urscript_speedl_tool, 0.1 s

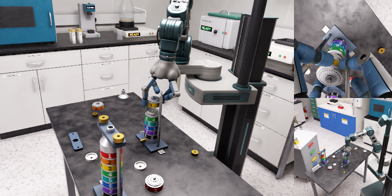R 69 388 837, -7 100 -3, 49 1 -87, 47, tips 0 -33 128, 1 0 150, 0 33 127, -71 0 159. Base. Camera 573, 2 42 91, 100 -4 0

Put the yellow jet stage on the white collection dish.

speedl(in_tool([0.004, -0.004, 0.040, -0.02, -0.06, -0.03]), a=5)
rq_move(181)
set_thumb([0.000, 0.000, 0.000])
set_index([0.000, 0.000, 0.000])
set_middle([0.000, 0.000, 0.000])
set_ring([0.000, 0.000, 0.000])
set_base([0.000, 0.000, 0.00])
